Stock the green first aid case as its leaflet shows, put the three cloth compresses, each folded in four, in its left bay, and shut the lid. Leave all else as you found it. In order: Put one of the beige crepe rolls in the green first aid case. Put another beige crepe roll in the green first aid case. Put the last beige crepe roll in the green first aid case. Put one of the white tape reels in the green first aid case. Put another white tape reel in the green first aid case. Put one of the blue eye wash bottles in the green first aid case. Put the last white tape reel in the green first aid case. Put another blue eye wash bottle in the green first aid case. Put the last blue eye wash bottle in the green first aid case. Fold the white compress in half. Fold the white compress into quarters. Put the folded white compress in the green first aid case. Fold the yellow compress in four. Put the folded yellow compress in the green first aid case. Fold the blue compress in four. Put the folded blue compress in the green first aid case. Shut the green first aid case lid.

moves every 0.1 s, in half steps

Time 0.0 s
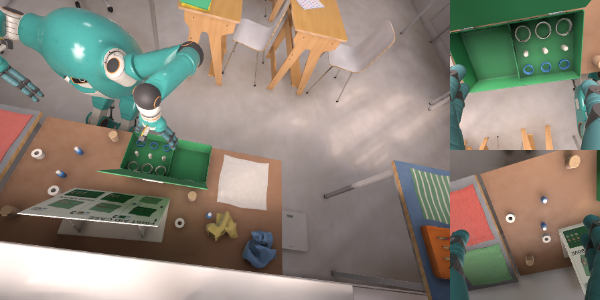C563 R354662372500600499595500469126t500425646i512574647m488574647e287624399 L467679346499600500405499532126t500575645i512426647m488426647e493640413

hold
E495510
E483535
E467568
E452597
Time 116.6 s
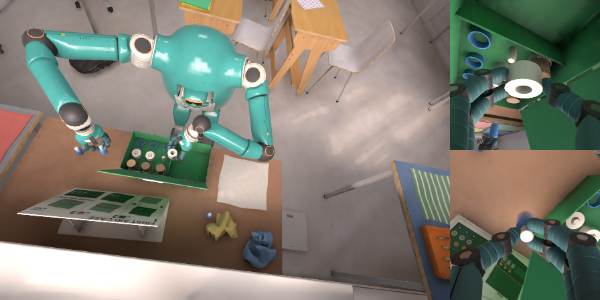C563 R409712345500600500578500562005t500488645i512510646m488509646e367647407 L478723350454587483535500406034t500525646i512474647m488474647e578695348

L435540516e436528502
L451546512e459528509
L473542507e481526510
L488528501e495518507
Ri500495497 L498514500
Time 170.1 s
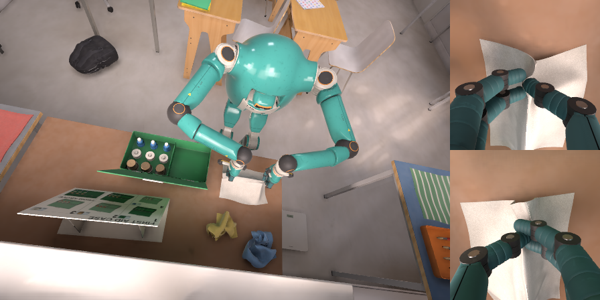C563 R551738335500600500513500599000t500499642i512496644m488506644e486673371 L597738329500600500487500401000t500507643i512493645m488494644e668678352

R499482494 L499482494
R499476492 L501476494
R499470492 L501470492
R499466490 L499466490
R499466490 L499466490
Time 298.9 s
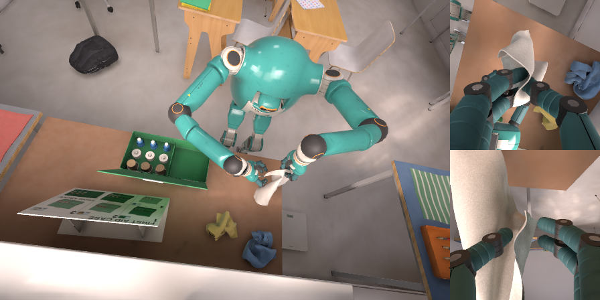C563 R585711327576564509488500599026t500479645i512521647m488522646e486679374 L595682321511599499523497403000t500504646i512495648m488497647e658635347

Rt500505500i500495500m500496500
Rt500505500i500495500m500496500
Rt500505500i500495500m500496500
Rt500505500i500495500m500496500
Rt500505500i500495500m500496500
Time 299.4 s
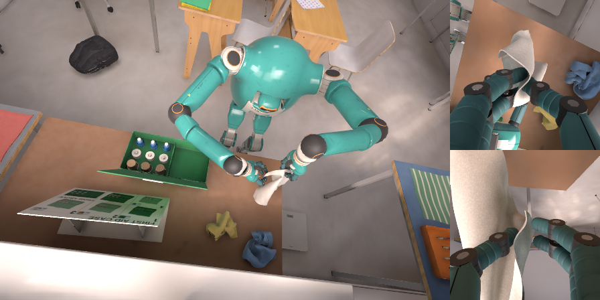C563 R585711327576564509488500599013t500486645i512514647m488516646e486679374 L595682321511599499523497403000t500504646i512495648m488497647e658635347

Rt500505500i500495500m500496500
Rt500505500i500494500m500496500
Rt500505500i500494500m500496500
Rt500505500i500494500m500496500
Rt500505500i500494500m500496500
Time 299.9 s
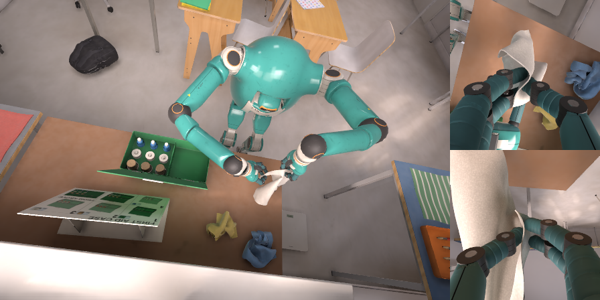C563 R585711327576564509488500599000t500493645i512507647m488511646e486679374 L595682321511599499523497403000t500504646i512495648m488497647e658635347

Rt500505500i500494499m500496500
Rt500505500i500494499m500495500
Rt500505499m500495500
Rt500502499i500496498m500495500
Rm500494499
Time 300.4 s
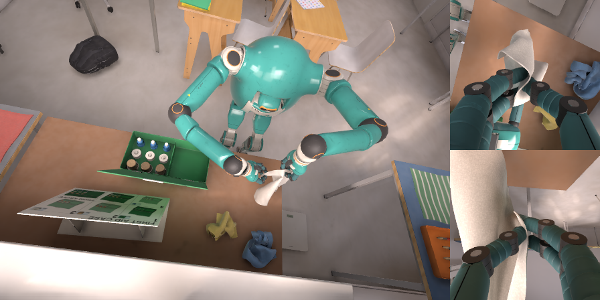C563 R585711327576564509488500599000t500494647i512506649m488507647e486679374 L595682321511599499523497403000t500504646i512495648m488497647e658635347

Rt500505498i500494498m500497499
Rt500512495i500490496m500493497
Rt500518491i500485493m500489494
Rt500521489i500483492m500486493
hold
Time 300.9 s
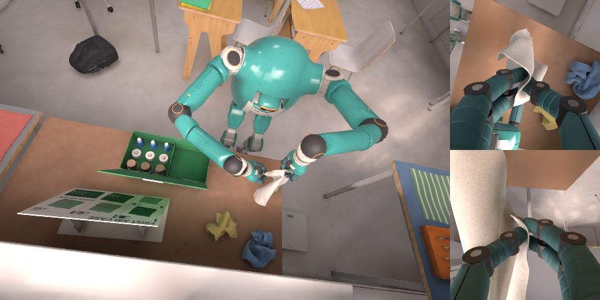C563 R585711327576564509488500599000t500495646i512504648m488505647e486679374 L595682320511599499523497403000t500504646i512495648m488497647e658635347

Rt500520489i500484492
hold
hold
hold
hold
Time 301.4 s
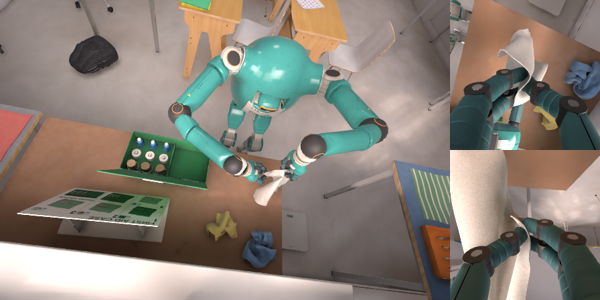C563 R585711327576564509488500599000t500496646i512504648m488505647e486679374 L595682321511599499523497403000t500504646i512495648m488497647e658635347

hold
hold
hold
R498496498500502502500 L504500500
R496488497500504504500 L510500497498504502500
R493478495499506508500 L517500494498508502500
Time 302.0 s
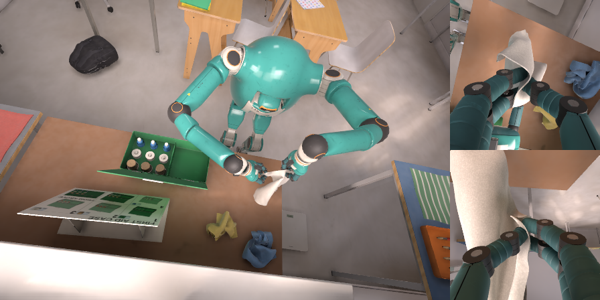C563 R584710326575566507490500600000t500496646i512504648m488505647e485677374 L597682320510599498521496402000t500504646i512495648m488497647e659635347

R491468495499510512500 L523500493498510502500
R489460493500512514500e494452497 L527500493500512504500
R487458490500512516500e497448494 L531500492500514504500
R487456490500512516500e503450492 L531500492498516504500
R489456489500510518500 L531500490498516504500
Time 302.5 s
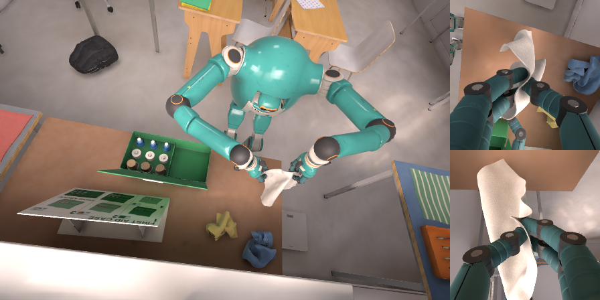C563 R580699324565576499501500600000t500496646i512504648m488505647e485666373 L605682318506600496508496400000t500504646i512495648m488497647e668636349

R490454487498508520500 L531498490500514504500
R492456487498508520500 L531500490500514504500
R492456487498508520500 L531502492498514504500
R492458487500508520500 L531500492498514504500
R492460487500508520500 L529498490498514504500
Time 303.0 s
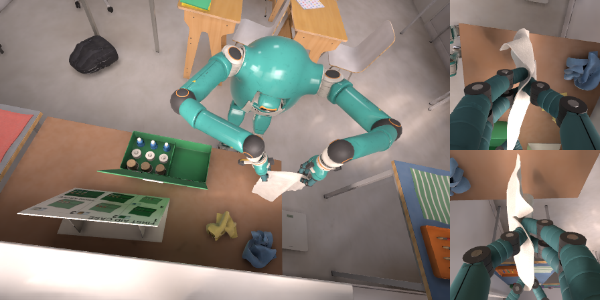C563 R578687320550587494509502600000t500496646i512504647m488505647e490653369 L613682316501600495495495400000t500504646i512495648m488497647e677637351

R495464489500508518500 L527500491500512502500
R495474493500504514500 L521500493500508502500
R493486495499502508500e508476499 L516500496500506500500
R492494497e500486502 L512502497500502500500
R490498497500502502500
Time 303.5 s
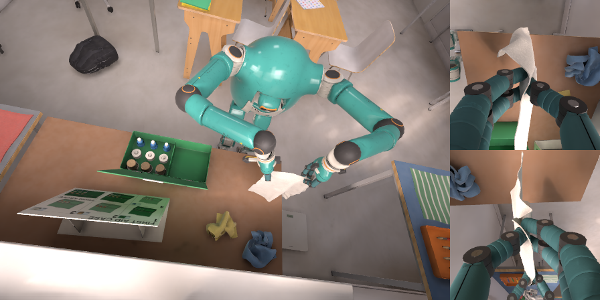C563 R578682319542590492511504599000t500496646i512504647m488505647e494646367 L615682315499600495488495401000t500504646i512495648m488497647e681638352

hold
hold
L508500499
hold
hold
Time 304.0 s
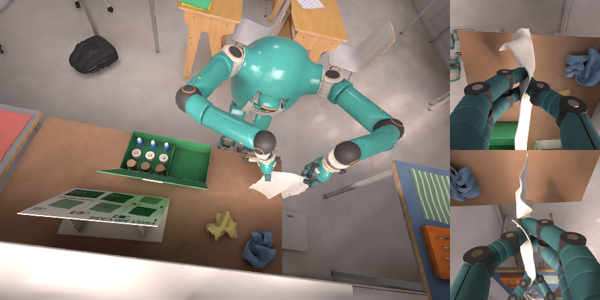C563 R578682319542591492511504599000t500496646i512504647m488505647e495646367 L616682315499600495488495401000t500504646i512495648m488497647e681638352

hold
hold
hold
hold
hold
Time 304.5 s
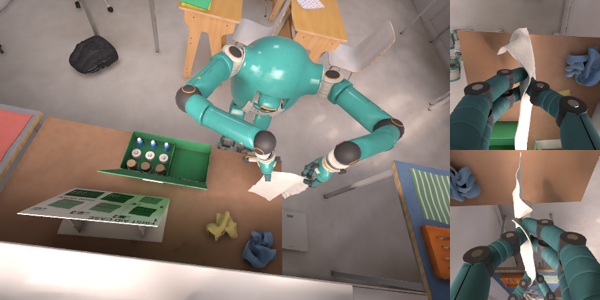C563 R578682319542591492511504599000t500496646i512504647m488505647e495646367 L616682315499600495488495401000t500504646i512495648m488497647e681638352

hold
hold
R492502501500500504500
R494502499501500510500
R498500498502502518500
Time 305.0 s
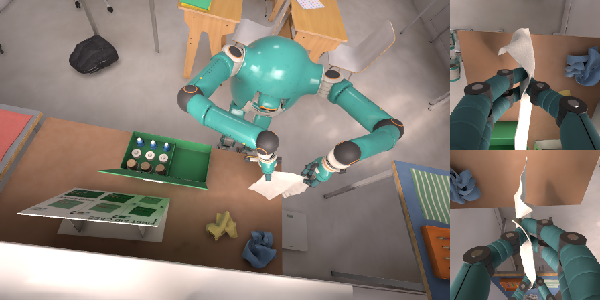C563 R578682319537592492511504599000t500496646i512504647m488505647e496645367 L616682315499600495488495401000t500504646i512495648m488497647e681638352

R502498498503502526500
R504498498504502532500
R506500499504500534500
R506500499504500532500
R506500499503502528500
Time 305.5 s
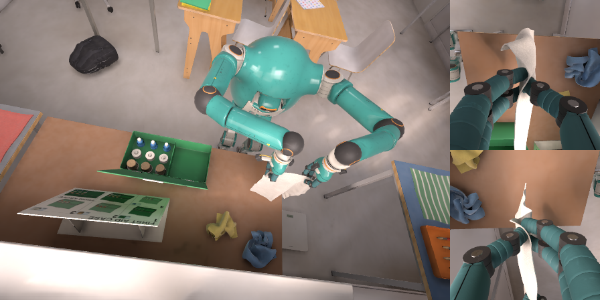C563 R580682318510599495511504599000t500496646i512504647m488505647e510638362 L616682315499600495489495401000t500504646i512495648m488497647e681638352

R504500500501502522500
R502500500500500514500
hold
hold
hold
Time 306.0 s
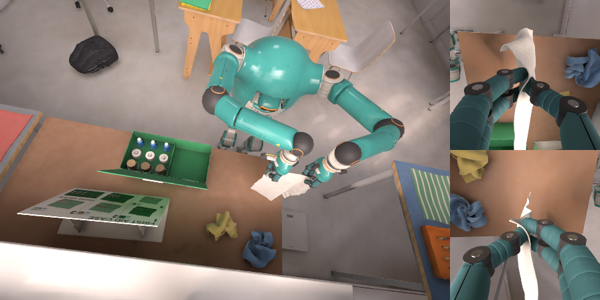C563 R580681318502600494511505599000t500496646i512504647m488505647e516636361 L616682314499600495489495401000t500504646i512495648m488497647e681638353

hold
Lt500483491i500517492m500513494
Lt500486493i500514493m500511495
Lt500488494i500513494m500509496
Lt500489495i500511495m500508497
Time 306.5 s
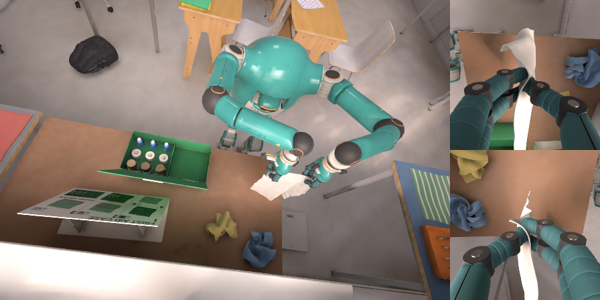C563 R580681318502600494511506599000t500496646i512504647m488505647e516636361 L616682314499600495489495401000t500504646i512495648m488496647e681638353

Lt500490495m500507497
Lt500491496i500510496
Li500509496m500506497
Lt500492496
Lt500492497
Lm500505498
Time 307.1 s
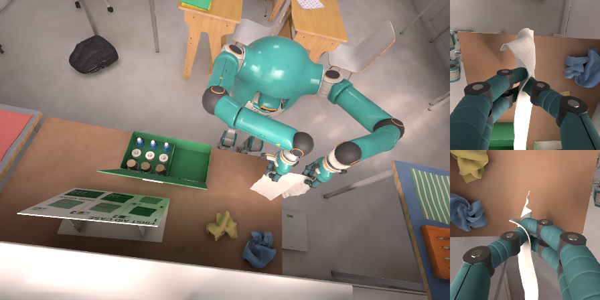C563 R580681318502600494511506599000t500496646i512504647m488505647e516636361 L616682314499600495489495401000t500504646i512495649m488496647e681638353

hold
Lt500493497
Li500509496
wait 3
L504500500
L508500499i500508496
L510500499
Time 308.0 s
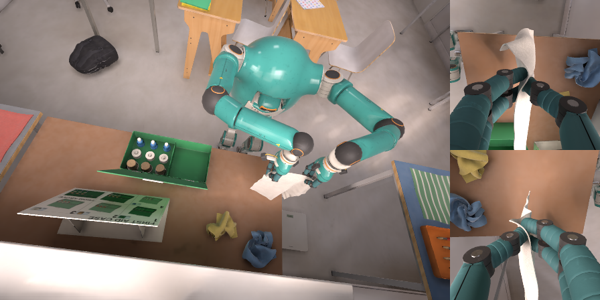C563 R580681318502600494511506599000t500496646i512504647m488505647e517636361 L617682314499600495489495401000t500504646i512495649m488496647e682638353

R498502500502500502500 L512500497
L514500496
L516502498
R494504499500500500500 L516502498
L518500498
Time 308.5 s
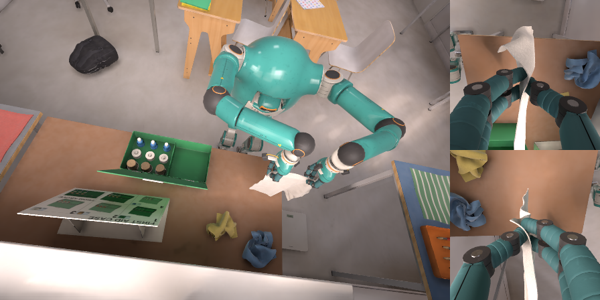C563 R581681318502600495511505599000t500496646i512504647m488505647e517636361 L619682314499600495488495401000t500504646i512495649m488494648e683638353

L520500498
R500500500500500500500 L498502500500500498500
hold
hold
L502500500500498500500
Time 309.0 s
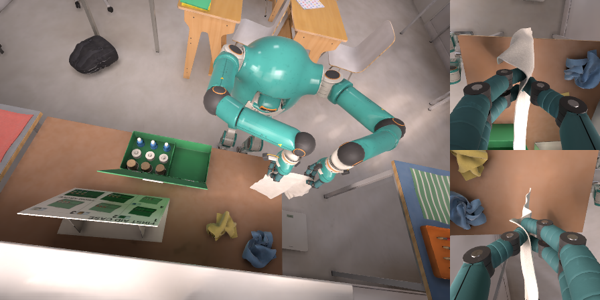C563 R582681318502600494511505599000t500496646i512504647m488505647e518636361 L619682314499600495488495401000t500504646i512495649m488493649e683638353

hold
hold
hold
hold
hold
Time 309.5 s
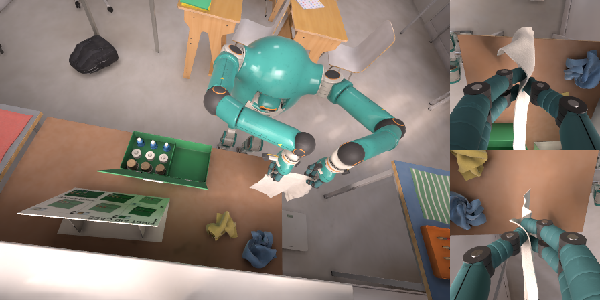C563 R582681318502600494511505599000t500496646i512504647m488505647e518636361 L619682314499600495488495401000t500504646i512495649m488493649e683638353

hold
hold
hold
hold
hold
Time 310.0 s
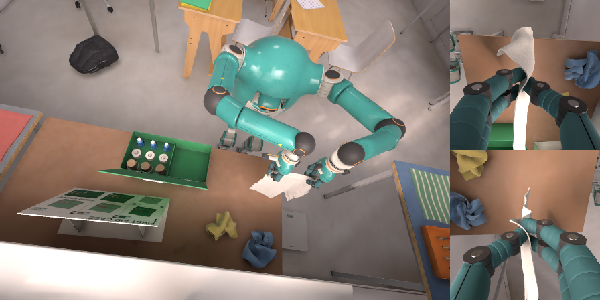C563 R582681318502600494511505599000t500496646i512504647m488505647e518636361 L619682314499600495488495401000t500504646i512495649m488493649e683638353

hold
hold
hold
hold
hold
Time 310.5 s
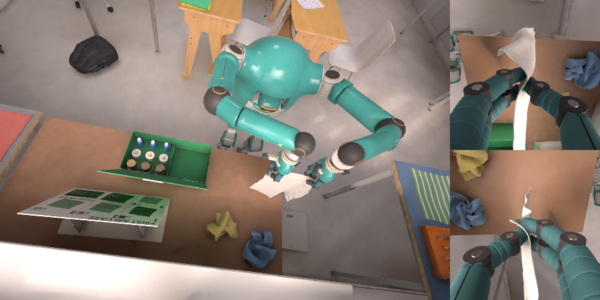C563 R582681318502600494511505599000t500496646i512504647m488505647e518636361 L619682314499600495488495401000t500504646i512495649m488493649e683638353

hold
hold
hold
hold
hold
hold
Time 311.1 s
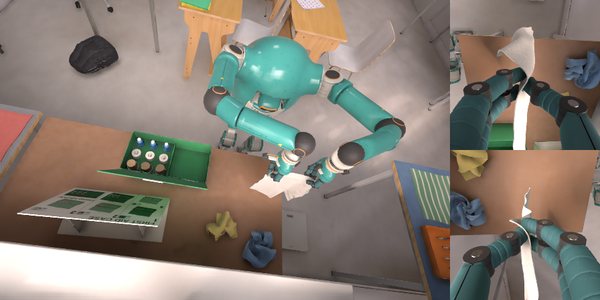C563 R582681318502600494511505599000t500496646i512504647m488505647e518636361 L619682314499600495488495401000t500504646i512495649m488493649e683638353

hold
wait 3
L502500500500498498500
Lt500494498i500508497m500508497
Lm500507497
Lt500495498i500507497
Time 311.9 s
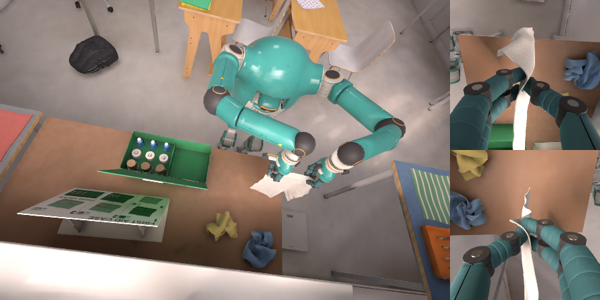C563 R582681318502600494511505599000t500496646i512504647m488505647e518636361 L619682314499600495489495401000t500504647i512495649m488493649e683638353

hold
hold
hold
Lt500496498m500506497
hold
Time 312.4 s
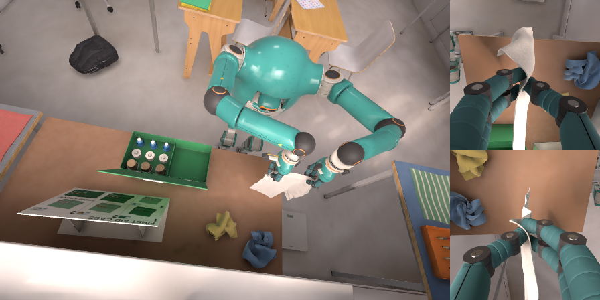C563 R582681318502600494511505599000t500496646i512504647m488505647e518636361 L619682314499600495489495401000t500504647i512495649m488493649e683638353

L504500500i500506497
L506500499
L508502499
L512502499m500506498
L514500496
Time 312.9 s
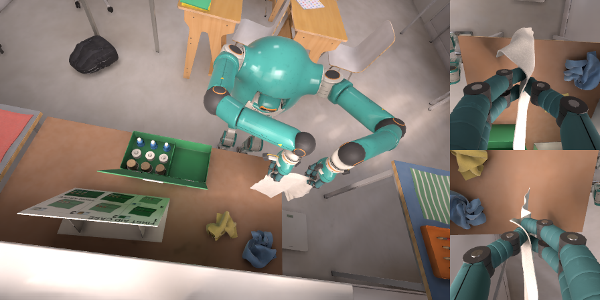C563 R582681318502600494511505599000t500496646i512504647m488505647e518636361 L620682314499600495489495401000t500505646i512495649m488492648e684638354

L516500496
L518500498
L518502498
L520502498
L522502497
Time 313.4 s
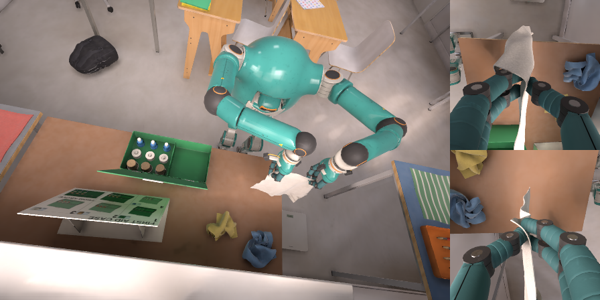C563 R583681318503600494510506599000t500496646i512504647m488505647e518636361 L622682314499600495489495401000t500506647i512494649m488491649e685639354

R500500500500500500500 L496500500500500498500
hold
hold
hold
hold
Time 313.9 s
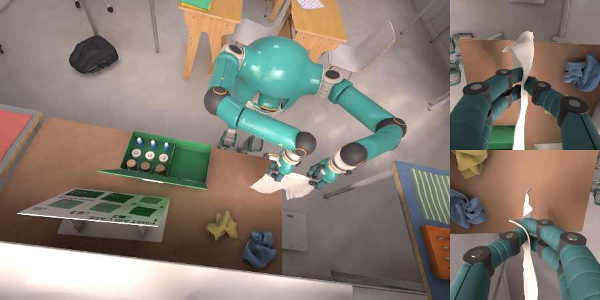C563 R583681318503600494510506599000t500496646i512504647m488505647e518636361 L621682314500600495488495401000t500506647i512495648m488494648e685639354

hold
hold
hold
hold
hold
